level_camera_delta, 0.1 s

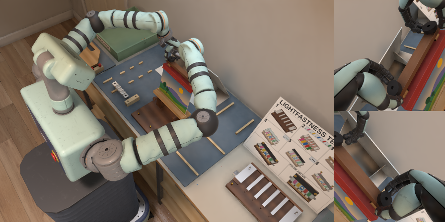R 125 871 803, -16 97 -15, 70 22 67, 36, tips 13 15 105, 18 63 106, 3 63 105. L 31 872 921, -18 97 -13, -91 -22 -35, 35, tips 12 -16 104, 18 -63 105, 4 -63 105. Base. Camera 1192, 1 81 58, 100 -1 0

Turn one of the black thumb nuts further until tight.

R501501500510446509501t500500500i500500500m500500500 L501500500509448507501t500499500i500500500m500500500 B500500500
